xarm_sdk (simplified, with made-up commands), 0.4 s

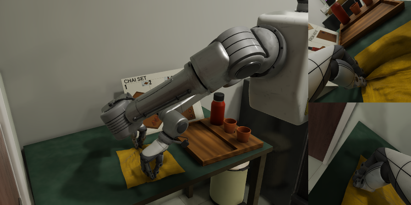R 390 301 20, 0 2 -100, 22 97 2, 0, tips 17 43 135, 26 54 135, 7 52 136, -11 52 132. L 606 227 20, 0 -2 -100, 8 100 -2, 0, tips 16 -39 136, 24 -53 135, 6 -52 136, -11 -52 131. Base. Camera -334 789 722, 75 -52 -40, -58 -82 -2
right.set_servo_cartesian([390.2, 301.1, 20.5, 179.0, -0.1, 167.2])
right.set_gripper_position(0)
right.move_thumb(17.2, 43.1, 135.3)
right.move_index(25.6, 53.5, 135.4)
right.move_middle(6.5, 51.9, 136.2)
right.move_ring(-11.1, 51.8, 131.7)
left.set_servo_cartesian([605.8, 226.9, 19.8, -179.0, -0.1, 175.7])
left.set_gripper_position(0)
left.move_thumb(16.4, -38.5, 136.4)
left.move_index(24.0, -52.6, 135.2)
left.move_middle(6.1, -51.9, 135.8)
left.move_ring(-10.9, -51.6, 131.1)
base.move(0.0, 0.0, 0.0)

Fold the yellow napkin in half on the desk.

right.set_servo_cartesian([390.3, 301.0, 35.2, 179.0, 0.0, 167.2])
right.move_thumb(19.4, 64.3, 127.3)
right.move_index(22.8, 43.5, 130.8)
right.move_middle(5.6, 45.2, 132.3)
right.move_ring(-11.1, 52.3, 131.6)
left.set_servo_cartesian([606.1, 226.7, 34.4, -178.8, -0.2, 175.7])
left.move_thumb(20.1, -68.0, 125.7)
left.move_index(21.4, -40.4, 129.8)
left.move_middle(5.7, -45.0, 132.1)
left.move_ring(-10.9, -52.1, 131.1)
